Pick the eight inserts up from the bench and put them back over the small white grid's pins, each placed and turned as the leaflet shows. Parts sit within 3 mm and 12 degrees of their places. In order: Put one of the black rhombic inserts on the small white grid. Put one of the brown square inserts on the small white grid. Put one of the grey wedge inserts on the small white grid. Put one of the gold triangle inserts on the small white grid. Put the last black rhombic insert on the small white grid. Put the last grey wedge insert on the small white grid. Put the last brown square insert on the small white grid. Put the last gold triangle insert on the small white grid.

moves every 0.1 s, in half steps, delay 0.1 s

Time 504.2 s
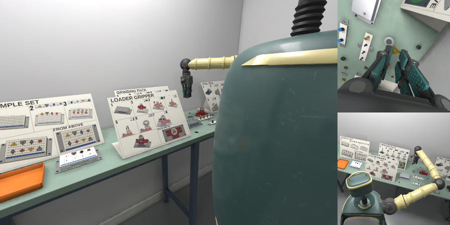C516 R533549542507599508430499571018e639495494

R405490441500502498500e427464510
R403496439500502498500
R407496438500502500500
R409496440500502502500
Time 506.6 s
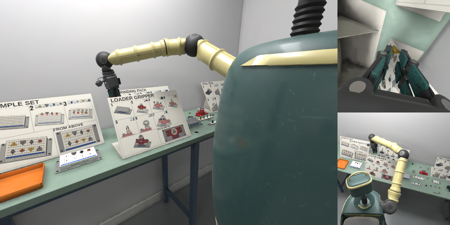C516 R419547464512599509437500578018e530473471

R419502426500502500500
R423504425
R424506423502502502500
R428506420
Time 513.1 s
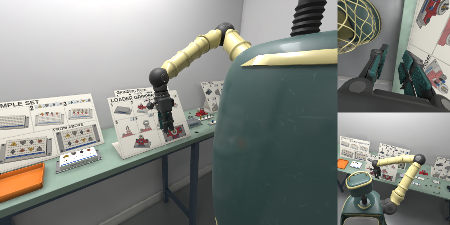C516 R500569424511599505461500592034e581460483

R602502554500506500500
R600500554500506500500
R596500557502506498500
R595502561502506498500e644562517
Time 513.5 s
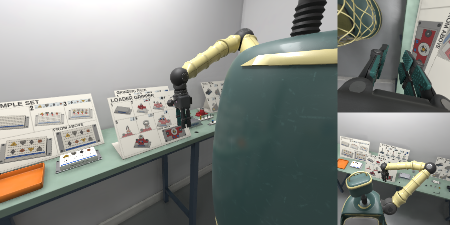C516 R521570436511599504465500594034e611467488

R592504564500506500500
R586504569500506500500
R576508577502506498500
R560512588502506498500
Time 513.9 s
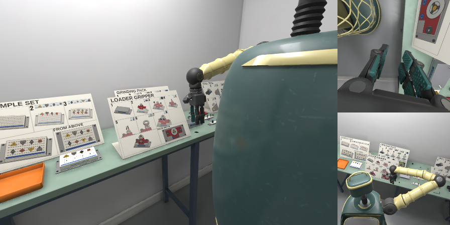C516 R540571450510599503469500595034e643487489

R539522596502506498500
R517538599502506500500
R501552589502506500500
R497560568
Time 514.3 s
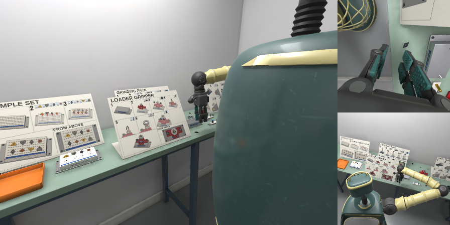C516 R544578470509600502473501596034e656502489

R498558543502502500500
R498546521502502500500
R500528508
R498512502
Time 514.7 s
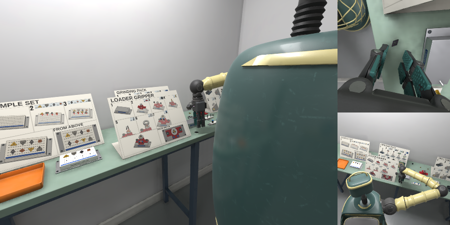C516 R544588476510599502474501597034e655504490

hold
hold
R499518494500498500494
R496534489500494500500e489508508
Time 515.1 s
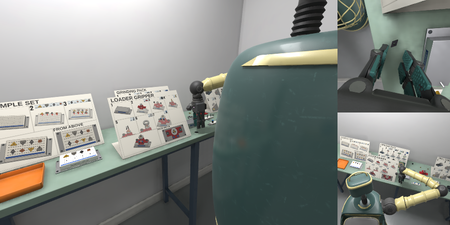C516 R544589476510600502474500597034e655504490

R496536491
R499528496
R502518498
R500512498
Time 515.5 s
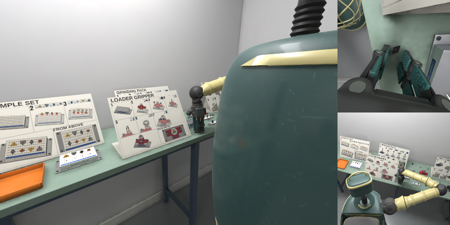C516 R544596475510599502472501596028e652506492

hold
R498504500500500500481
hold
R500504500500500500500
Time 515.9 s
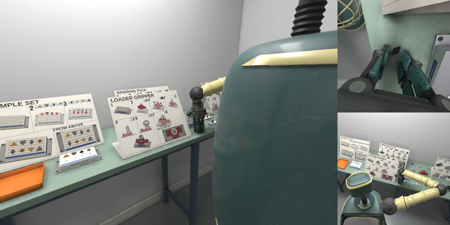C516 R544597475509600503472500596015e652506492

hold
R500498498
R499480496500498498500
R495454495500492500500
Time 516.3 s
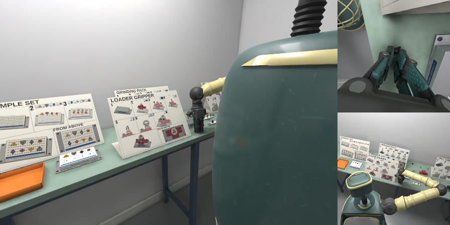C516 R544596475509600503472500596012e652506492

R490422492500480500500
R486400488500470498500
R476392482500466498500
R465398476502464498500
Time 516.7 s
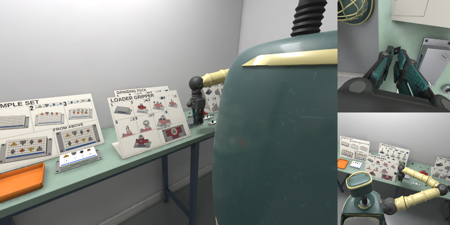C516 R541576473509600505453500588012e652498489

R446416463502464498500
R428438451500462498500
R414462443500462498500e397420503
R409480438500464500500
